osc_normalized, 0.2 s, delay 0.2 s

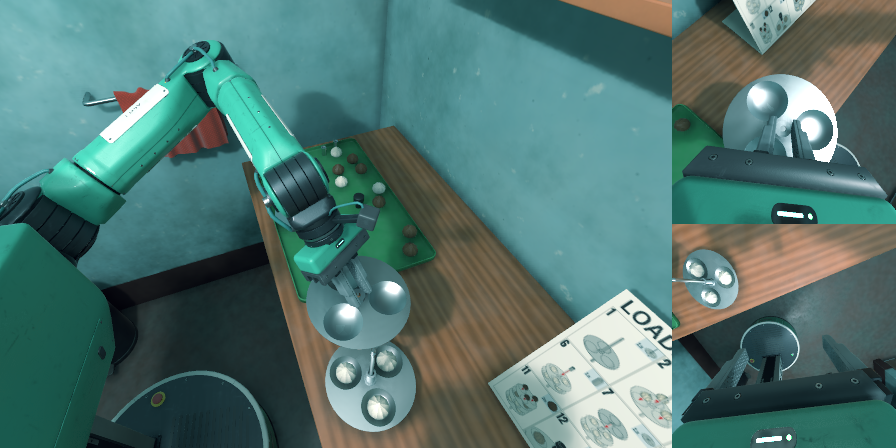R 452 -218 302, 0 0 -100, 0 -100 0, 110. L 578 74 230, 35 -38 -85, -73 -68 0, 22. Base. Camera 517 -195 706, 8 66 -74, 99 -16 -4

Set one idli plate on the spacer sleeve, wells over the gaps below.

[-0.002, -0.003, 0.000, 0.000, 0.000, 0.000, -1.00, 0.023, -0.168, -0.076, -0.005, -0.002, -0.094, 0.77, 0.000, 0.000, 0.000]
